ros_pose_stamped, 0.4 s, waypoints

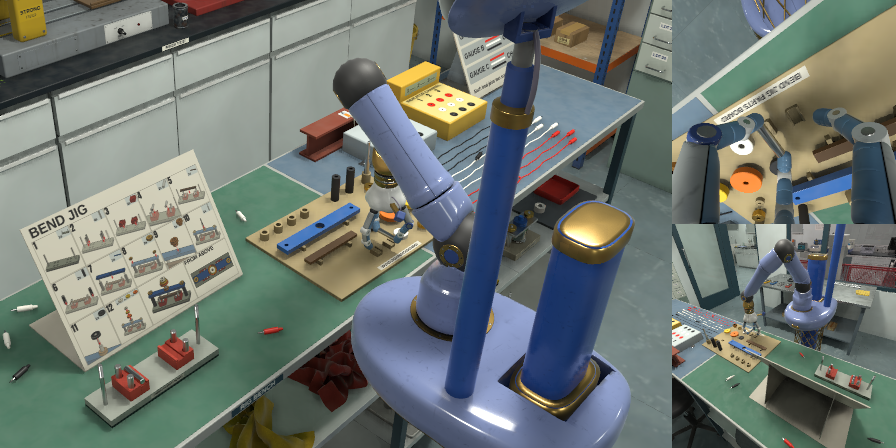R 387 -209 53, 0 -1 -100, 88 47 -1, 61, tips 0 -34 146, 39 22 146, -30 18 147. Base. Camera -541 1114 1218, 51 -64 -58, -75 -66 5
pose: {position: {x: 0.3867, y: -0.2093, z: 0.0527}, orientation: {x: 0.513, y: 0.858, z: -0.007, w: 0.002}}
gripper: {position: 0.0607}
thumb: {thumb_x: 0.0000, thumb_y: -0.0345, thumb_z: 0.1461}
index: {index_x: 0.0392, index_y: 0.0224, index_z: 0.1463}
middle: {middle_x: -0.0304, middle_y: 0.0184, middle_z: 0.1469}
base: {forward: 0.0000, left: 0.0000, turn_left: 0.000}

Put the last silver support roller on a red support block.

pose: {position: {x: 0.4018, y: -0.0563, z: 0.0903}, orientation: {x: 0.513, y: 0.858, z: -0.002, w: 0.004}}
gripper: {position: 0.0463}
thumb: {thumb_x: 0.0000, thumb_y: -0.0260, thumb_z: 0.1436}
index: {index_x: 0.0393, index_y: 0.0224, index_z: 0.1462}
middle: {middle_x: -0.0222, middle_y: 0.0075, middle_z: 0.1438}
base: {forward: 0.0001, left: -0.0001, turn_left: 0.000}
